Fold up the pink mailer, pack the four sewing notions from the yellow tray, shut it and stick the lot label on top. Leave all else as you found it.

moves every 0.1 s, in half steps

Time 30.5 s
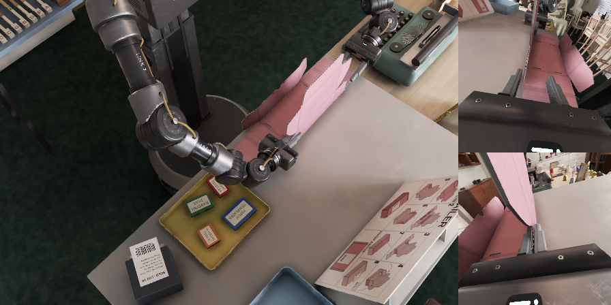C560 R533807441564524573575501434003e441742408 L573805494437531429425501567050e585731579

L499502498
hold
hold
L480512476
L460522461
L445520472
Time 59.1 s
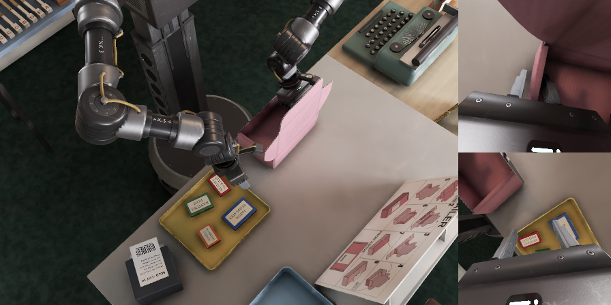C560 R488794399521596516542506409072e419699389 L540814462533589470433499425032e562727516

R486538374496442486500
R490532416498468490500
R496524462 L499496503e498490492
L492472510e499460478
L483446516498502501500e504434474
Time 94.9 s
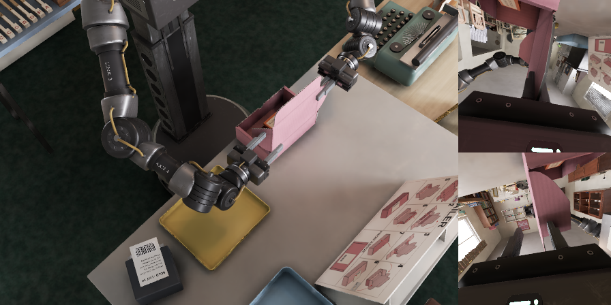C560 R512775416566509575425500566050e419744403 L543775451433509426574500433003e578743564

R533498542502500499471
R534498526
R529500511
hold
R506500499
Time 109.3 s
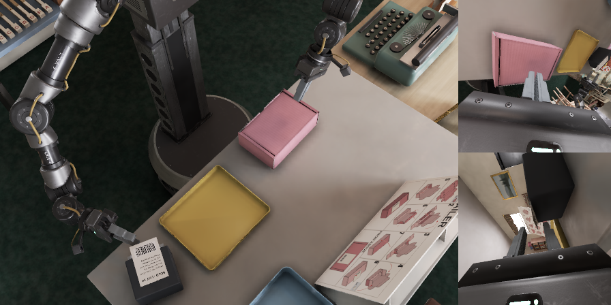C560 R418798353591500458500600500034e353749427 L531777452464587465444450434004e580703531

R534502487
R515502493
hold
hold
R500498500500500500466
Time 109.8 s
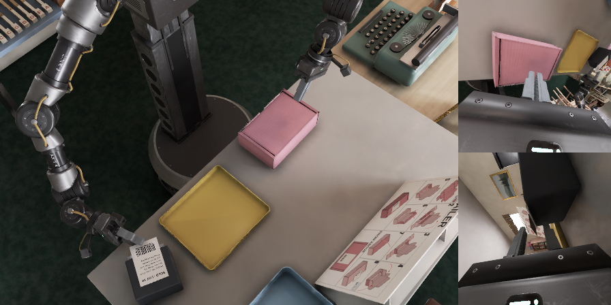C560 R423799351591500458500600500034e356750425 L531777452464587465444450434004e580703531

hold
hold
hold
hold
hold
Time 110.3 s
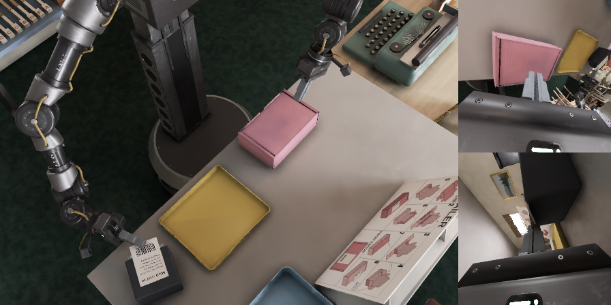C560 R424798351591500458500600500000e356750425 L531777452464587465444450434004e580703531

R499498503
R494490516
R487478530
R483470541
R485464540
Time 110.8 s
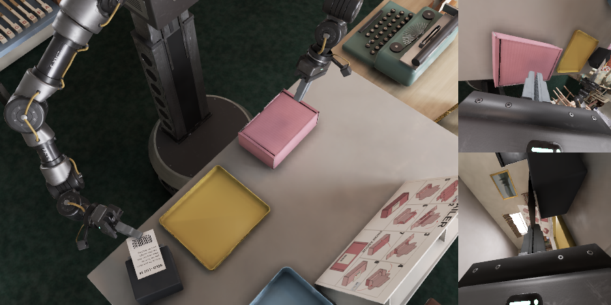C560 R421794356591500458500600500000e350744426 L531777452464587465444450434004e580703531

R488464536
R486462533
R488462532
R487464530
R492476521
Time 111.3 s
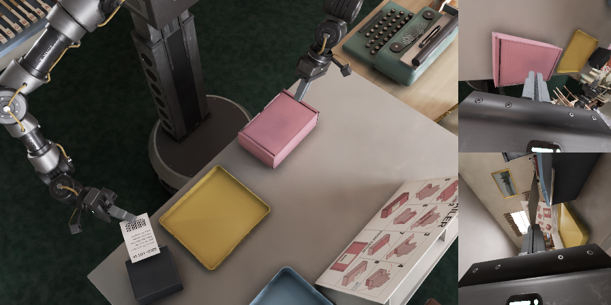C560 R418785364591500458500600500000e342732425 L531777452464587465444450434004e580703531

hold
hold
hold
hold
hold
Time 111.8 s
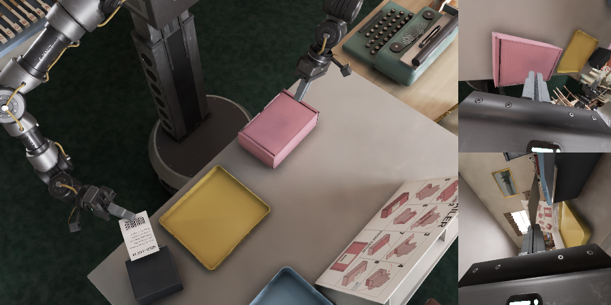C560 R418785365591500458500600500000e342731425 L531777452464587465444450434004e580703531

hold
hold
R499500498
hold
hold
hold
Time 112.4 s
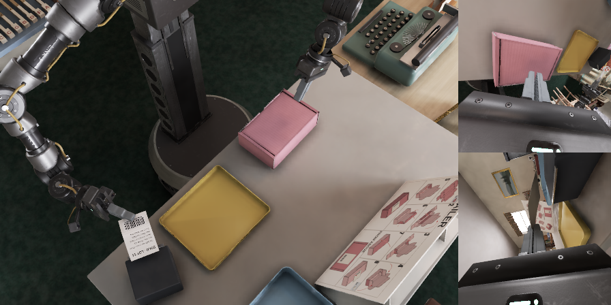C560 R418785364591500458500600500000e342731425 L531777452464587465444450434004e580703531

R537492542503494501500
R573486583503486503500
R594480609503480503500
R595480612503480503500
R596484610503480503500
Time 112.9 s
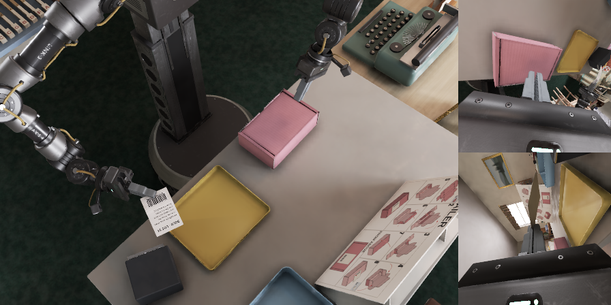C560 R434782382595502468499600502000e341726422 L531777452464587465444450434004e580703531

R596488610506480504500
R597494607506478504500
R597498607504478505500
R598502609503480503500
R598502609503480503500
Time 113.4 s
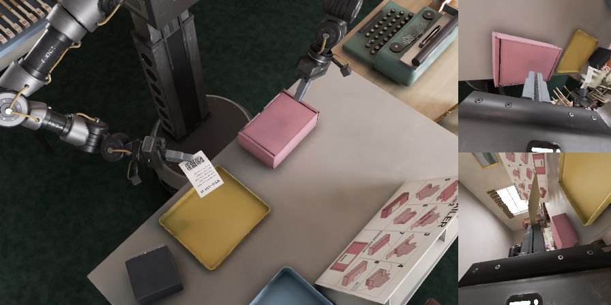C560 R458781408598506483495600506000e345732422 L531777452464587465444450434004e580703531

R600504608506478504500e539564504
R602504603504478505500e550568504
R607508599504480505500e562576505
R611510594504482505500
R615510593503486503500
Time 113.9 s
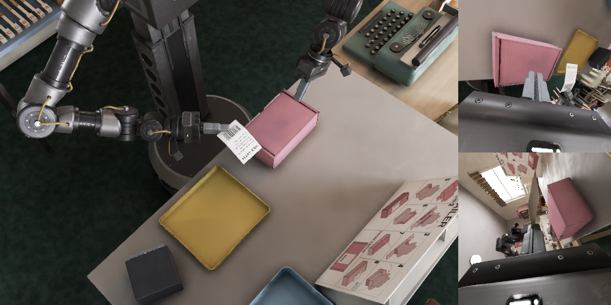C560 R484782433600509500491599509000e358750425 L531777452464587465444450434004e580703531

R615516588502490504500 L498502496
R600540580 L486518474
R584562567 L471536447e465520448
R548564542 L461550430e451530432
R519548518 L461556430e447532432
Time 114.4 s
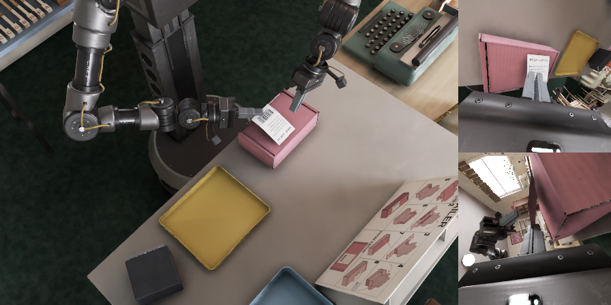C560 R507792451599510504490599509000e377770435 L527783443464586465444450434004e574706523

R500532504500500500500 L468568444
R497520503 L479574463
L492564482
R501504502 L499544494
L502520499
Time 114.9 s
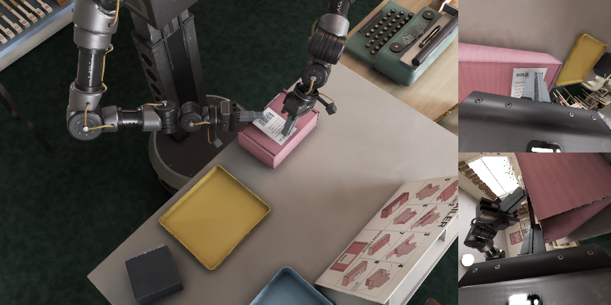C560 R507797451599510504490599509000e378772437 L522798435464586465444450434004e565716514

L501510502
hold
hold
R500496500500500500510
R500494500500500500512
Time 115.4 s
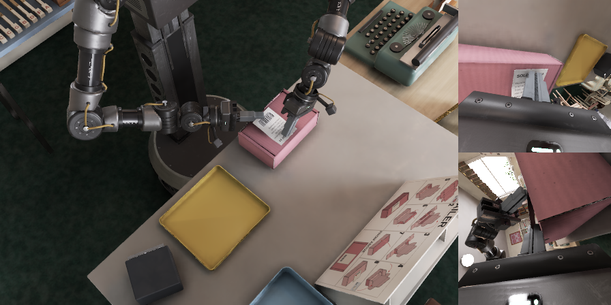C560 R507797451599510504490599509000e378772437 L522798435464586464444450435003e565716515

R500494500
hold
hold
R495502504
R473502523
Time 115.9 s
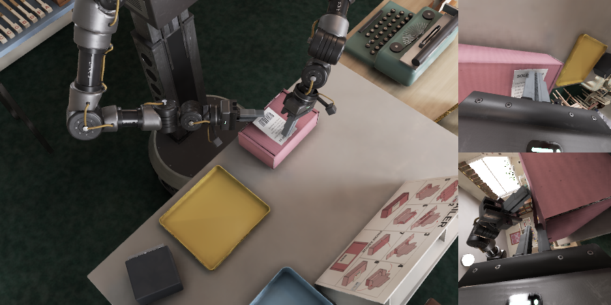C560 R506795451599509504490599509012e378772436 L522798435464586464444450435003e565716515

R451506542
R458520537
R482528515 L499508503
R500532500 L494510507499500498500
R505526496 L488510512499500498500
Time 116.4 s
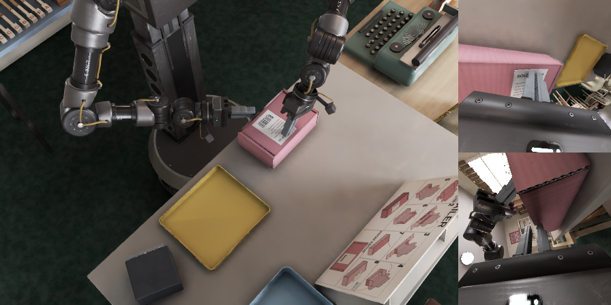C560 R500799457599509504490599509012e373772441 L522798435465586464443450435003e566716515

L474510525498500496500
R505500496 L458512537498502495500
L448512546497502493500
L446512546496502495500
L449512543496502495500
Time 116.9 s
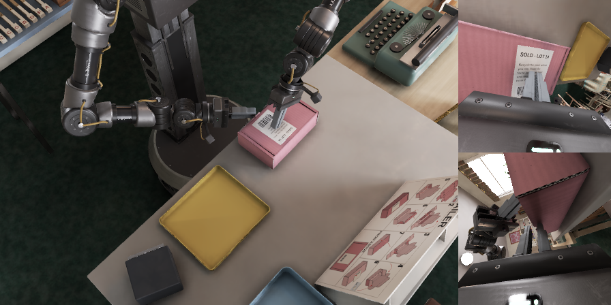C560 R500800456599510504490599509012e373772440 L514798443471586458440450438003e568718519

L451512542496502495500
R505500496500500500500 L458512537498502496500e498510501
L465512529499502498500
L476512520
hold
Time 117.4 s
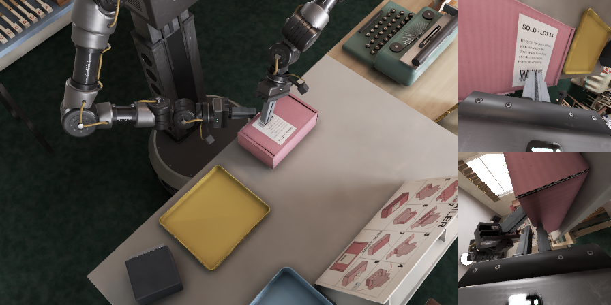C560 R500800456599510505489599509012e373772440 L507799448474586455438450440003e569720520

hold
hold
R470486496500500500528 L492486506
R435470492 L496458511503502503537
R414456480 L521424521503500501500
R415450468 L546404538
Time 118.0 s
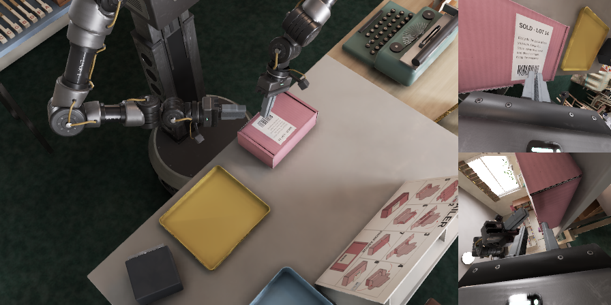C560 R491795454599510504489599509038e364766437 L508792450473586457438450439005e571715521

R422448459 L572404557
R427448456 L585416566e561424584
R428446454 L594424571
R432448456 L586428568
R451464470 L559450548
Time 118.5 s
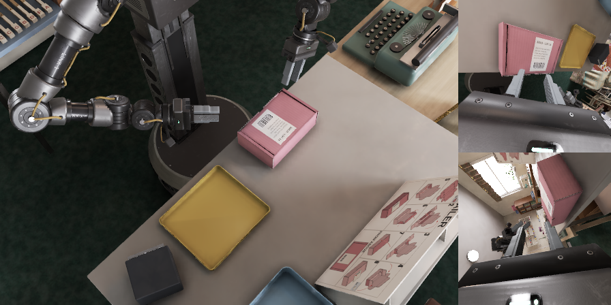C560 R472782444599511505489599509040e349744427 L527771465473586457438450439040e585698541

R472480482 L531472525
hold
hold
hold
hold
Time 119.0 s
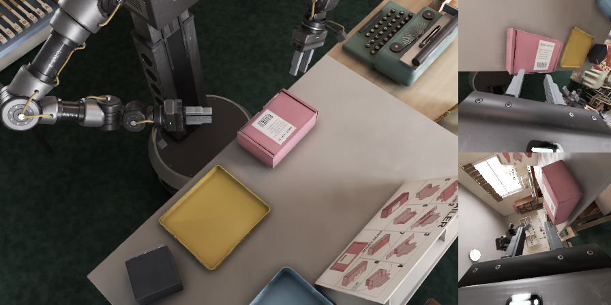C560 R468780442599510505489599509040e347740425 L531767468473586457438450439040e587695546

hold
hold
hold
R500500500
hold
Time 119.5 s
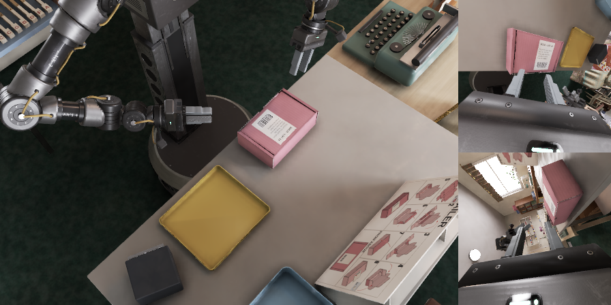C560 R468780442599510505490599509040e347740426 L531767468473586457438450439040e587695546

hold
hold
hold
hold
hold
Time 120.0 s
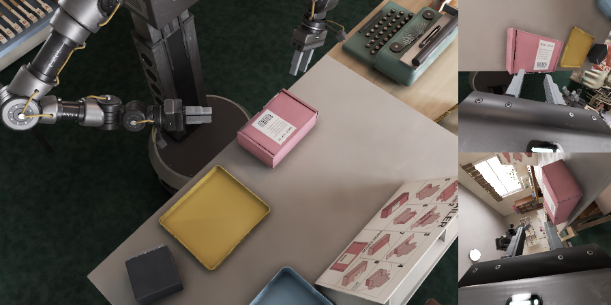C560 R468780442599510505490599509040e347740426 L531767468473586457438450439040e587695546

hold
hold
hold
hold
hold
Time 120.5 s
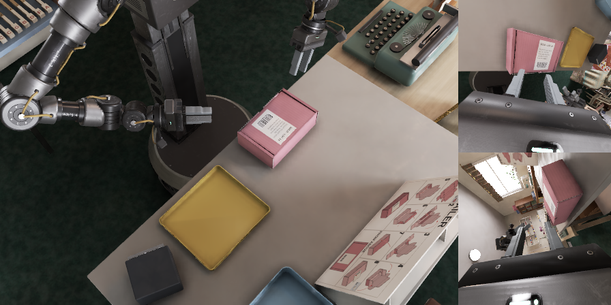C560 R468780442599510505490599509040e347740426 L531767468473586457438450439040e587695546

done
